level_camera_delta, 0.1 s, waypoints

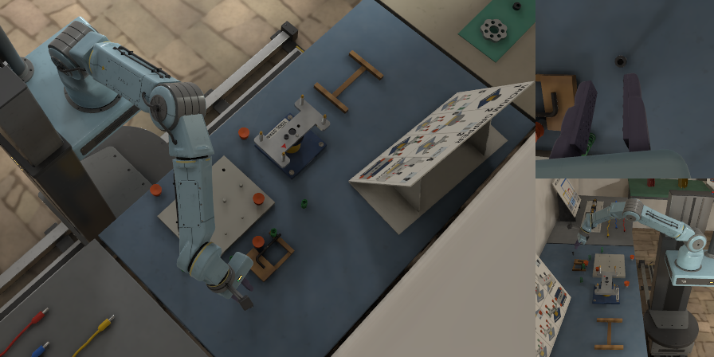R -37 1514 305, 45 85 -28, -55 1 -83, 26. Base. Camera 2387, 2 93 37, 100 -2 0

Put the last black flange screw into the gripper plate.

R504520496499501498500 B499500500
